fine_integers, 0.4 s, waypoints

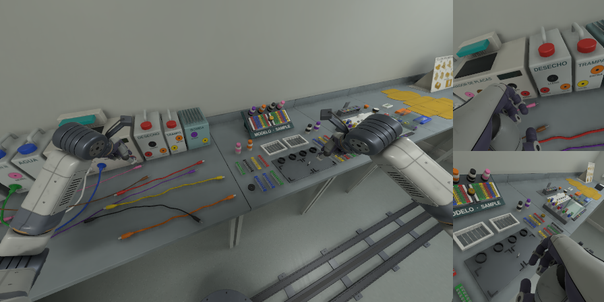R 530 -342 194, 19 22 -96, 74 -67 0, 13, tips 17 27 107, 18 67 107, 6 43 74, -10 40 66, -21 39 59. L 532 352 174, 19 -22 -96, -75 -66 0, 13, tips 18 -27 106, 17 -67 108, 6 -43 74, -10 -40 66, -21 -39 60. Base. Head 0 43. Camera 133 0 580, 73 0 -68, 0 -100 0
53001,-34221,19365,-27352,-12137,-4078,1261,1750,2736,10665,1761,6675,10729,647,4318,7375,-965,4049,6607,-2140,3883,5940,53233,35195,17410,27243,-12369,4063,1273,1767,-2727,10612,1723,-6665,10800,650,-4334,7380,-975,-4021,6594,-2135,-3926,5970,0,0,0,-2,7496

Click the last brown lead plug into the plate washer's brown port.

52979,-34222,19367,-27357,-12136,-4075,1296,1752,2728,10666,1762,6667,10732,649,4315,7358,-969,4075,6596,-2060,3863,5984,54665,40182,4485,27019,-12754,4116,1294,1777,-2673,10657,1714,-6663,10793,649,-4338,7394,-978,-4097,6598,-2117,-3931,5974,-1,7,2,2,7496
